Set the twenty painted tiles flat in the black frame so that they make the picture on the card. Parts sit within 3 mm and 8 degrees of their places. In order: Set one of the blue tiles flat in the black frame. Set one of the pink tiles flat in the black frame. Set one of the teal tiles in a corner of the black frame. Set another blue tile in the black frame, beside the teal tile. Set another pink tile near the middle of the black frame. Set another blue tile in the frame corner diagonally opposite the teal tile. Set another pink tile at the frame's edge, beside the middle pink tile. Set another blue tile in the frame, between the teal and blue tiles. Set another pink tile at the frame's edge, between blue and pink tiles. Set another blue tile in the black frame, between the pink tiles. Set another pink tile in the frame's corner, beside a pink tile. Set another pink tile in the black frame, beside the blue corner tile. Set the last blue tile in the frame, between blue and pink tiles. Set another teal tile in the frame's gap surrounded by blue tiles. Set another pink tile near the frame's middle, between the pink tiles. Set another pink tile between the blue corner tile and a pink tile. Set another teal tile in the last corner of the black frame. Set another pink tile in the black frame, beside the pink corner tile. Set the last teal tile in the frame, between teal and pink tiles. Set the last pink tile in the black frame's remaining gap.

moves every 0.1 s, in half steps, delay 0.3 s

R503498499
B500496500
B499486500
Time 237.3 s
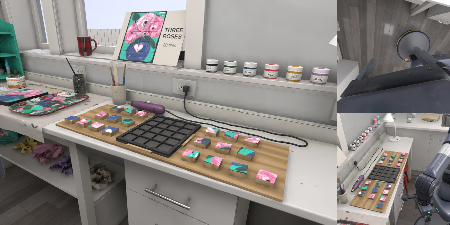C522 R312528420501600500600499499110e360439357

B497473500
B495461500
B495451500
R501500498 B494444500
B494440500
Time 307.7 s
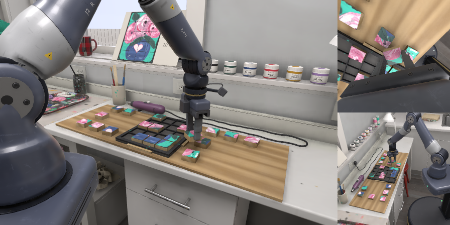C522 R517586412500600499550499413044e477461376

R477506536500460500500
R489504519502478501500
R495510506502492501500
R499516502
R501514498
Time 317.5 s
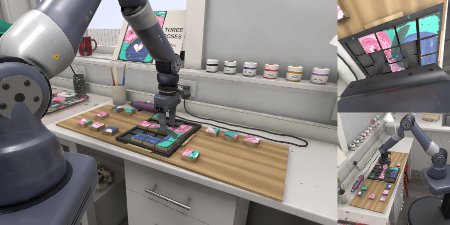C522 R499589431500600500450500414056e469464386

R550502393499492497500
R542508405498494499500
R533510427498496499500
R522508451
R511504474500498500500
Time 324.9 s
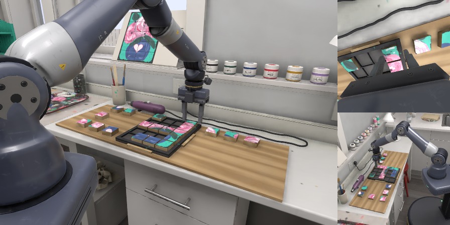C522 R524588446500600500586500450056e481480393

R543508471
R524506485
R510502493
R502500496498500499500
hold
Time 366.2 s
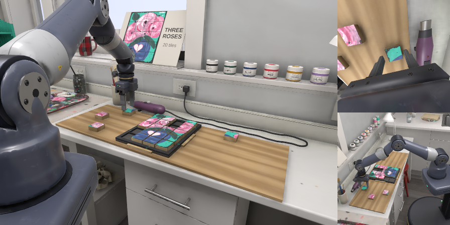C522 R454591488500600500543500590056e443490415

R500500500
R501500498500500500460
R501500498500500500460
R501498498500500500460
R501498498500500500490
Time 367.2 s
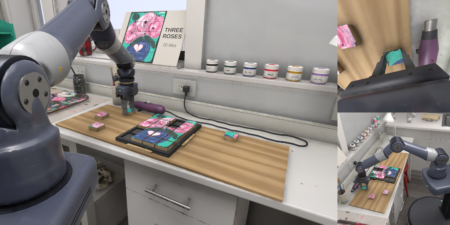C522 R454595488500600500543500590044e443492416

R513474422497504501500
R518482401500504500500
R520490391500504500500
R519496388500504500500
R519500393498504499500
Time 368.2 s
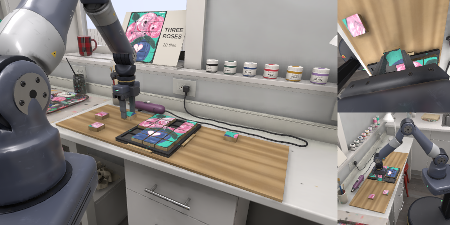C522 R461585448500600500548500588044e447462394

R509506451
R505504474498502499500
R502510490
R502516496
R501514498
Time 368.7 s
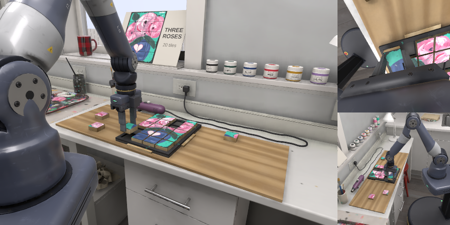C522 R464588425500600501550499586044e450455385

R500508500
hold
hold
hold
hold
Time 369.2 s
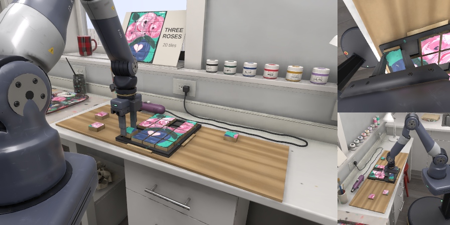C522 R464591424500600500551500586044e451457387

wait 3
R501502498
R500506500
R500508500
R500508500
R501508498
R499508497
R499506497
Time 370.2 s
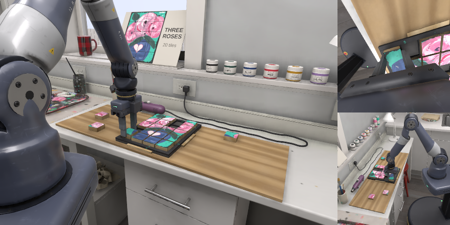C522 R464592424500600500551500586044e451458388

hold
hold
R500500500500500500515
R500500500500500500512
hold
R501500498
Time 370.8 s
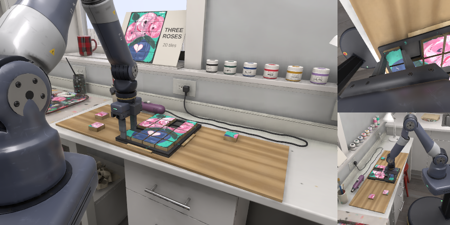C522 R464594424500600500551500586044e452459389

R501492498
R501476498501498503500
R489468506
R469472517
R442480531500498500500
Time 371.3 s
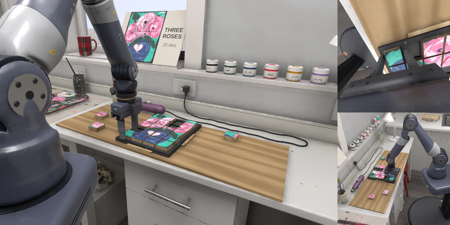C522 R464593424500600500551500586056e451459389

R419486545
R406494554500496500500
R403500555
R410504550500498500500
R424508543500498500500
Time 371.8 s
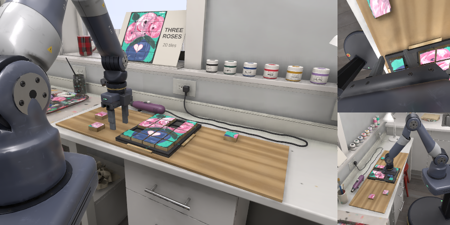C522 R450587433500600500549500587056e440457389

R445508530
R468504518501498503500
R486502507
hold
hold
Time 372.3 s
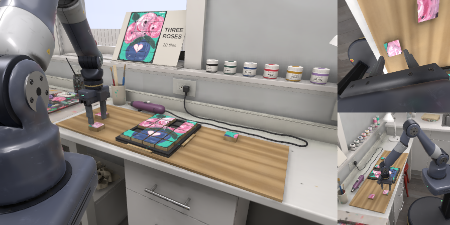C522 R431588444501600500547500588056e431461394

hold
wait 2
R502508501
R504518502
R504526500
R503526499
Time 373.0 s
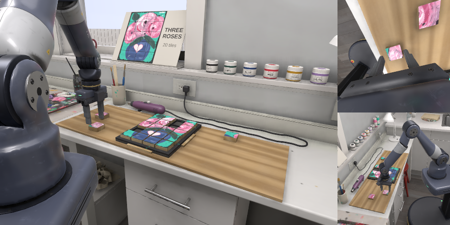C522 R429589445500600500547500588056e430462396

R500516500
R500506500501500498460
R501502498501500498460
R499500497500500500460
R501500498500500500460
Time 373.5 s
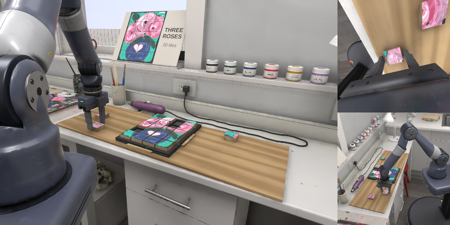C522 R429595446500600500547500588056e430465399

R501496498500500500490
R501480498500500500490
R503462499500504500490
R518460499500520500500
R537466501501538503500
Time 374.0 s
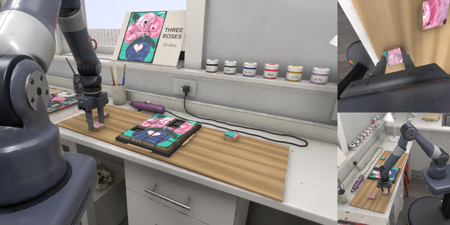C522 R429594445500600500547500588044e430464398

R558476506501562503500
R574484507500582500500
R580492507498586499500
R582496508500588500500
R580498507500588500500
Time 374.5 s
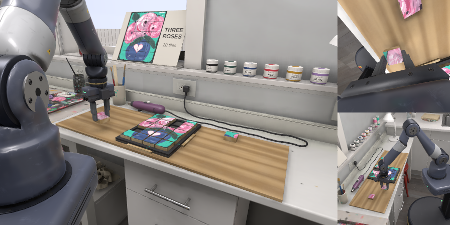C522 R439586446499600500576500565044e437460394

R578498506500590500500
R580498507500590500500
R580498507500588500500
R580500507500588500500
R580500507501590498500
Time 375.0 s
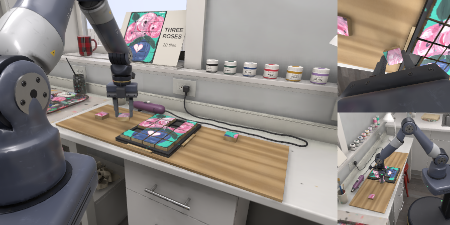C522 R459585448500600500600500494044e446462394

R578500506500588500500
R580502507500590500500
R580502507500590500500
R579502509500588500500
R579504509501588498500
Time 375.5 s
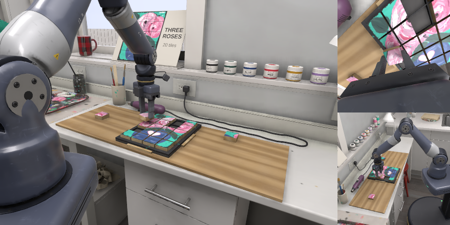C522 R480585451500600500561500421044e458467395

R576506506501586498500
R566504505502576501500
R553504504502562501500
R534502502501540498500
R517502501501520498500
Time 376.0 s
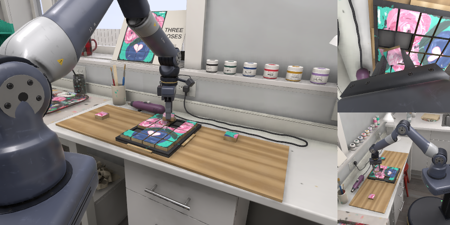C522 R502587453500600500481500402044e469474396

R506508501500508500500
R501514498
R499512497
R500508500
hold
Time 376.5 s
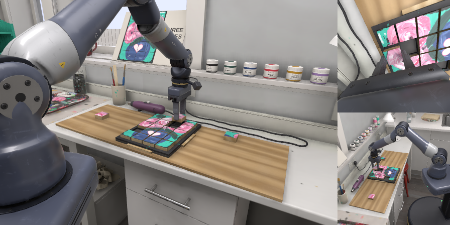C522 R511589454500600500449500414044e474479397

hold
R499498497
hold
hold
hold
hold
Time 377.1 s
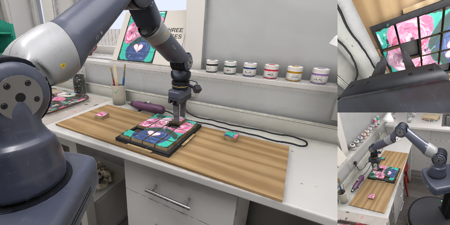C522 R511591454500600500449500414044e474480398

hold
R501500498
R501506498
R501508498
R500508500
R498508499
R498506499
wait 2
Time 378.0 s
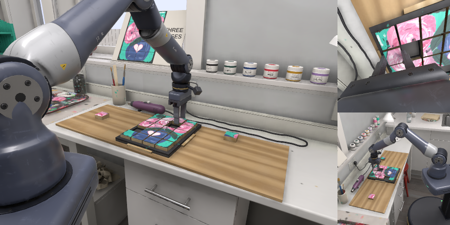C522 R511593454500600500449500414044e475482398

R501500498500500500514
R501500498500500500512
hold
hold
R498490499
R498474499
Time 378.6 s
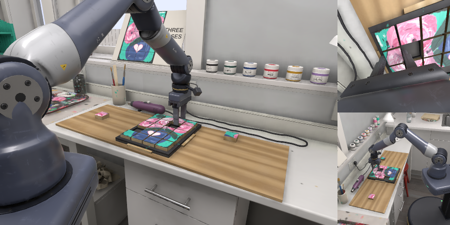C522 R511594454500600500449499414054e475482399

R510468491
R531472479501498498500
R555480465
R578486452500498500500
R593492443
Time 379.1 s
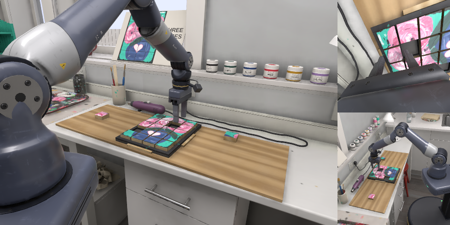C522 R513589453500600500449500414056e476479396

R597496440500496500500
R599500441
R596504442500498500500
R588506445500498500500
R573506454
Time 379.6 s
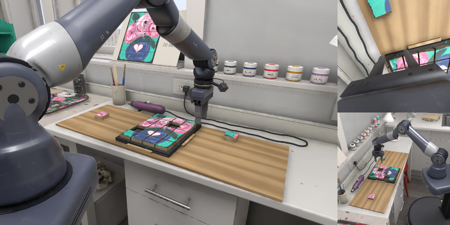C522 R534587440500600500452500413056e485480389

R554506467499498497500
R530504481
R512500492
R503500497
hold
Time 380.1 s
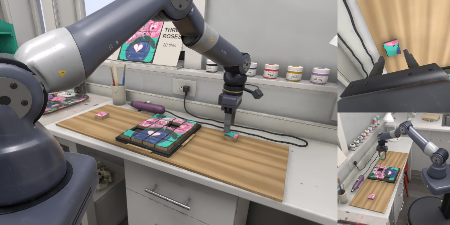C522 R556588427500600500453500412056e497488382

hold
hold
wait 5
R496496498
hold
R498498499
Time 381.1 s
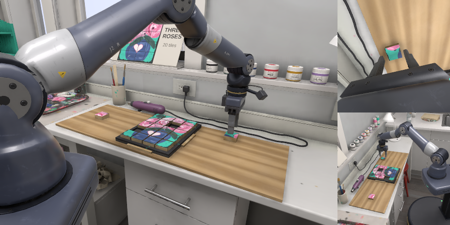C522 R557589426500600500453500412056e498489382

hold
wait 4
R498510499
R498522499502498501500
R498524499
R499516497500500500500
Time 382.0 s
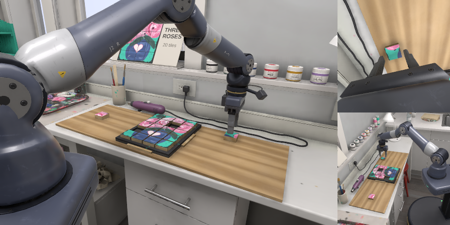C522 R557589426500600500453500412056e498488382

R498510499
R498506499500500500460
R498502499500500500460
R498498499500500500460
R498498499500500500460
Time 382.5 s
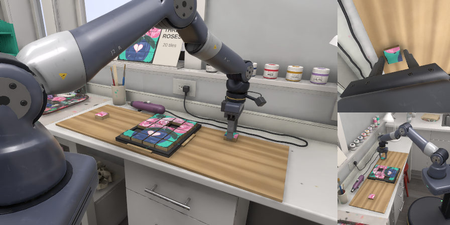C522 R557594426500600500454500411056e499491383

R500494500500500500490
R499478497500500500490
R495462498500498500490
R471458500500486500500
R443462505500472500500
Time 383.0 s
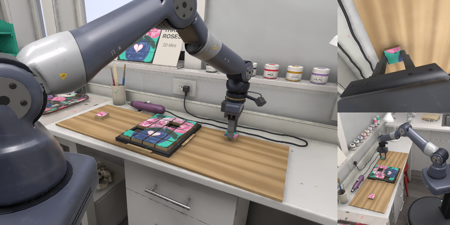C522 R557594426500600500454500411044e499492383

R412472507500456500500
R387484509500444500500
R375490510500440500500
R375494510500438500500
R375496510500438500500
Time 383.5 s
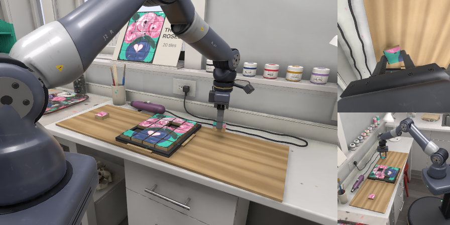C522 R539584428500600500485500401044e488475382

R376498508500438500500
R376500508499438502500
R377502511499438502500
R375506510500438500500
R378506509500440500500
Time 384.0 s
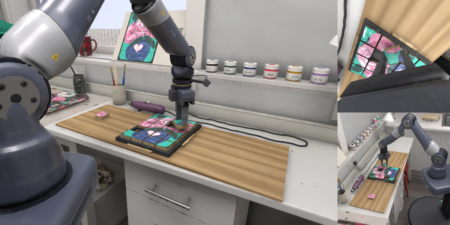C522 R505584431500600500543500410044e470463384

R394506507499446502500
R416506506499458502500
R446506504502474501500
R471504502502486501500
R491508500
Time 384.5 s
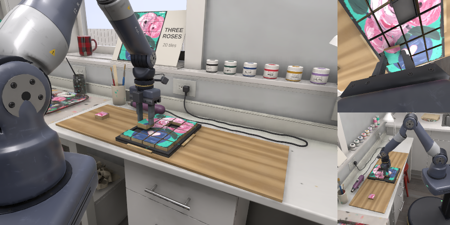C522 R477585434500600500581500441044e457459387

R498514499500498500500
R500514500
R501510498
hold
hold
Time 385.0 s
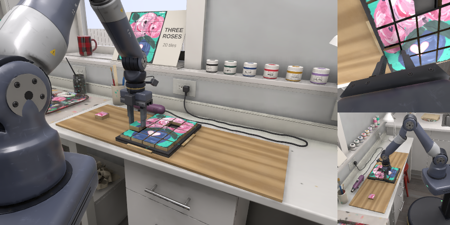C522 R471589434500600500586500450044e454460389

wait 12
R500502500
R502506501500502500500
R502508501
R501506498
R499504497
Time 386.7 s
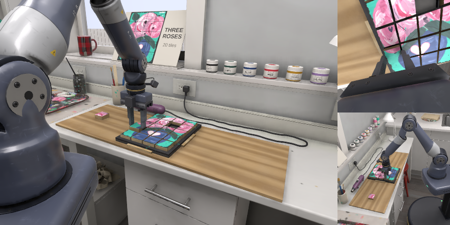C522 R471589434500600500586500450044e454460390

hold
R500500500
hold
R501500498
hold
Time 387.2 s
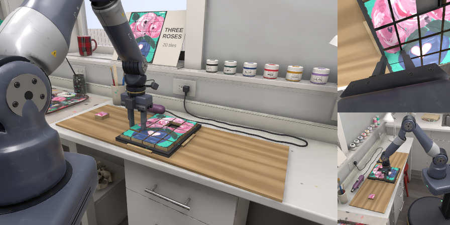C522 R471591435500600500586500449044e454461391

R501498498500500500514
R501498498500500500512
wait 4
R498498499
R498488499
R497480501
